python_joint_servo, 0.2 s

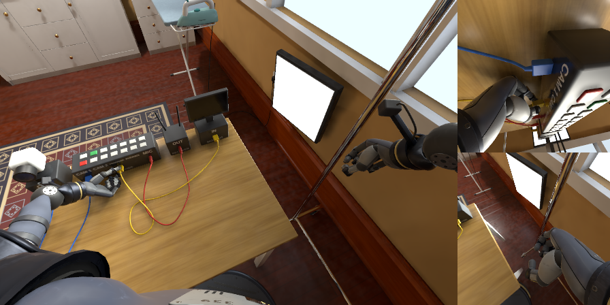R joints 57 68 -60 127 65 -72 89, 474 -233 1004, -13 51 -85, 88 -33 -34, 11, tips 17 28 106, 17 66 108, 6 43 74, -10 40 66, -22 39 59. L joints -23 38 23 79 97 -51 113, 437 493 803, 94 -34 -6, 9 10 99, 0, tips 14 -37 124, 16 -57 126, 6 -45 63, -10 -43 56, -22 -42 51. Torso joints 743. Base. Head 12 53. Camera 140 -16 1450, 58 15 -80, 21 -98 -2
right.servo_j([0.989, 1.184, -1.042, 2.211, 1.127, -1.261, 1.557])
right.gripper.move(0.011)
right.move_thumb(0.017, 0.028, 0.106)
right.move_index(0.017, 0.066, 0.108)
right.move_middle(0.006, 0.043, 0.074)
right.move_ring(-0.010, 0.040, 0.066)
right.move_little(-0.022, 0.039, 0.059)
left.servo_j([-0.400, 0.667, 0.400, 1.386, 1.693, -0.882, 1.971])
left.gripper.move(0.000)
left.move_thumb(0.014, -0.037, 0.124)
left.move_index(0.016, -0.057, 0.126)
left.move_middle(0.006, -0.045, 0.063)
left.move_ring(-0.010, -0.043, 0.056)
left.move_little(-0.022, -0.042, 0.051)
torso.move(0.743)
base.move(0.000, 0.000, 0.000)
head.move(0.216, 0.926)

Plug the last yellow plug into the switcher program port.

right.servo_j([0.990, 1.181, -1.043, 2.208, 1.126, -1.263, 1.556])
right.move_middle(0.006, 0.044, 0.074)
right.move_little(-0.021, 0.039, 0.060)
left.servo_j([-0.380, 0.673, 0.395, 1.376, 1.693, -0.876, 1.975])
left.move_thumb(0.019, -0.066, 0.111)
left.move_index(0.022, -0.026, 0.111)
left.move_little(-0.021, -0.041, 0.052)
base.move(0.000, 0.000, -0.001)
